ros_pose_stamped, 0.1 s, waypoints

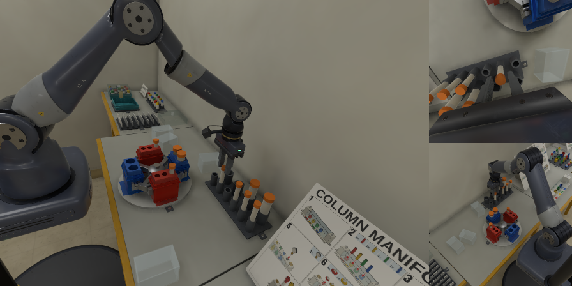R 586 -121 926, 0 0 -100, 0 100 0, 33. Base. Camera 195 -583 1363, 50 70 -50, 85 -50 15
pose: {position: {x: 0.5862, y: -0.1209, z: 0.9262}, orientation: {x: -0.001, y: -1.000, z: -0.002, w: 0.001}}
gripper: {position: 0.0333}
base: {forward: 0.0000, left: 0.0000, turn_left: 0.000}

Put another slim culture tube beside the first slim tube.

pose: {position: {x: 0.5862, y: -0.1209, z: 0.9164}, orientation: {x: -0.006, y: -1.000, z: -0.004, w: 0.000}}
base: {forward: 0.0004, left: 0.0007, turn_left: 0.000}
